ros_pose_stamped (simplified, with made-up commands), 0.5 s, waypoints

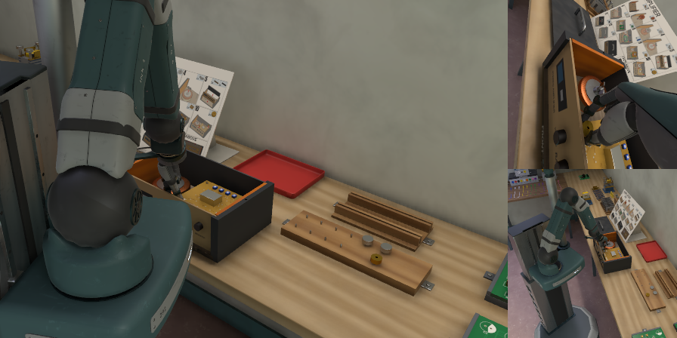R 22 457 87, 16 -6 -98, -28 95 -10, 1, tips 3 33 125, 28 55 124, 7 44 70. Base. Camera 334 -534 722, -12 87 -48, 99 16 5
pose: {position: {x: 0.0217, y: 0.4571, z: 0.0870}, orientation: {x: -0.144, y: 0.986, z: -0.042, w: 0.076}}
gripper: {position: 0.0014}
thumb: {thumb_x: 0.0027, thumb_y: 0.0333, thumb_z: 0.1252}
index: {index_x: 0.0278, index_y: 0.0550, index_z: 0.1243}
middle: {middle_x: 0.0068, middle_y: 0.0443, middle_z: 0.0701}
base: {forward: 0.0000, left: 0.0000, turn_left: 0.000}

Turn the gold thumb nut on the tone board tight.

pose: {position: {x: 0.0208, y: 0.4566, z: 0.0872}, orientation: {x: -0.145, y: 0.986, z: -0.042, w: 0.076}}
gripper: {position: 0.0005}
thumb: {thumb_x: 0.0187, thumb_y: 0.0457, thumb_z: 0.1208}
index: {index_x: 0.0198, index_y: 0.0448, index_z: 0.1195}
middle: {middle_x: 0.0068, middle_y: 0.0443, middle_z: 0.0683}
base: {forward: 0.0002, left: 0.0000, turn_left: 0.000}
